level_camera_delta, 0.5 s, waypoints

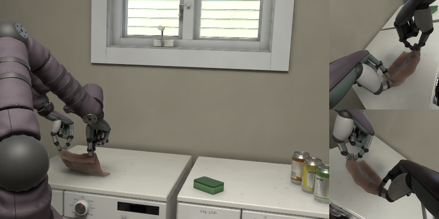R -259 363 1369, -10 99 2, 16 0 99, 0, tips 15 31 140, 16 48 141, 7 38 66, -9 36 58, -23 35 52. L -381 362 1437, 7 99 -8, -75 0 -66, 0, tips 16 -27 139, 20 -43 140, 7 -38 66, -9 -36 58, -23 -35 52. Camera 467, 1 14 99, 100 -4 0

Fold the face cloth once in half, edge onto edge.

R524452543500500500501t501518494i502484492m500500500r500500500l500500500 L523452542500500500501t500485496i498514493m500500500r500500500l500500500
